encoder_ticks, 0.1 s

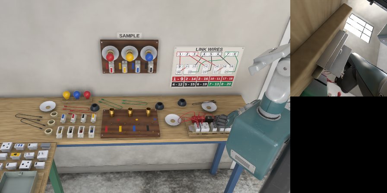R joints 67 86 -124 109 22 48 -62, 369 -220 917, 86 47 -18, -48 87 -3, 0, tips 17 39 106, 19 53 108, 7 45 62, -10 42 56, -22 42 51. Torso joints 755. Base. Camera -174 769 1916, 59 -51 -63, -63 -77 3
2808,3026,637,3293,2300,2590,1340,0,17,39,106,19,53,108,7,45,62,-10,42,56,-22,42,51,755,0,0,2048

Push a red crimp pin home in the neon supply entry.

2806,3024,638,3289,2305,2605,1351,0,22,65,86,26,28,86,7,45,63,-10,42,57,-22,42,51,754,0,0,2048
